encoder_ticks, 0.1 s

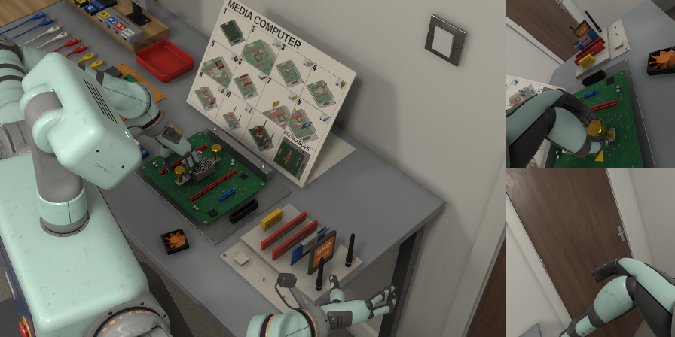R joints 1 14 -12 143 11 -72 111, 439 -177 257, 72 60 -34, 67 -74 11, 81, tips 13 -10 103, 18 89 104, 3 90 105. L joints -3 88 -24 112 105 -33 -25, 349 388 64, -1 1 -100, -73 68 2, 25, tips 14 -21 104, 18 -57 105, 3 -59 105. Torso joints 289. Base. Camera -85 -733 1306, 34 61 -72, 88 -48 1
2057,2202,1914,3679,2172,1228,3313,81,13,-10,103,18,89,104,3,90,105,2013,3055,1776,3327,3247,1669,1768,25,14,-21,104,18,-57,105,3,-59,105,289,0,0,2048

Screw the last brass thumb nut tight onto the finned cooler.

2055,2201,1912,3679,2169,1231,3313,81,13,-10,103,18,89,104,3,90,105,1943,3035,1830,3399,2858,1690,2264,26,13,-20,104,18,-58,105,3,-59,105,290,0,0,2048
